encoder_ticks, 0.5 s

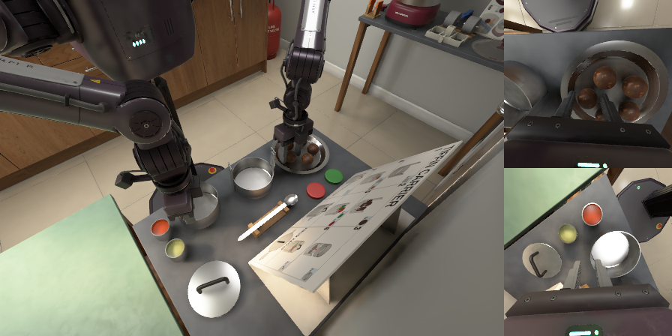R joints 116 39 -132 114 -60 9 105, 435 -188 111, 0 0 -100, -82 57 0, 26. L joints 95 42 -122 105 -55 -5 137, 456 172 25, 8 -9 -99, 24 97 -7, 47. Torso joints 737. Camera 734 -273 612, -44 43 -78, 72 69 -3
3373,2487,548,3341,1370,2152,3241,26,3126,2525,661,3240,1427,1989,3603,47,737

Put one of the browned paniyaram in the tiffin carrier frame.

3372,2487,548,3341,1370,2152,3241,26,3126,2525,661,3240,1427,1989,3603,27,737
